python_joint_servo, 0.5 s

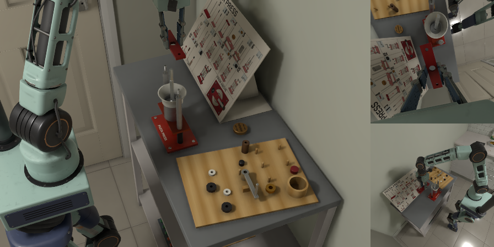R joints -34 21 -2 90 1 68 123, 452 271 265, 1 0 -100, -100 1 -1, 31. Torso joints 400. Base. Camera 82 -848 1089, 24 66 -71, 94 -35 -1
arm.servo_j([-0.592, 0.365, -0.027, 1.574, 0.011, 1.195, 2.147])
arm.gripper.move(0.031)
torso.move(0.400)
base.move(0.000, 0.000, 0.000)

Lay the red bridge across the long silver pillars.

arm.servo_j([-0.494, 0.130, -0.073, 1.770, 0.010, 1.243, 1.995])
arm.gripper.move(0.019)
